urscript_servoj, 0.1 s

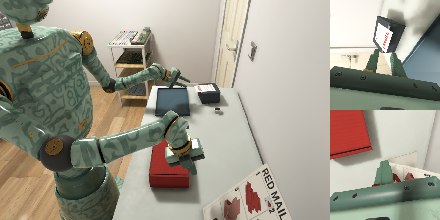R joints 78 14 -69 56 86 -90 -44, 663 -119 986, 33 9 -94, 89 30 34, 0. L joints 6 20 19 107 22 -63 -56, 517 506 962, 79 39 -47, -43 -21 -88, 29. Torso joints 379. Base. Camera 700 -538 1552, -24 77 -60, 96 28 -3
servoj([1.3552, 0.2491, -1.2037, 0.9692, 1.4948, -1.5621, -0.7619]) # right
rq_move(255) # right
servoj([0.1087, 0.3556, 0.3263, 1.8698, 0.3756, -1.0986, -0.9841]) # left
rq_move(188) # left
set_torso([0.379])
set_base([0.000, 0.000, 0.0000])

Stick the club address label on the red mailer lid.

servoj([1.3553, 0.2468, -1.2031, 0.9613, 1.4948, -1.5598, -0.7678]) # right
servoj([0.1109, 0.3550, 0.3245, 1.8685, 0.3740, -1.0995, -0.9839]) # left
set_base([-0.021, 0.026, -0.0502])
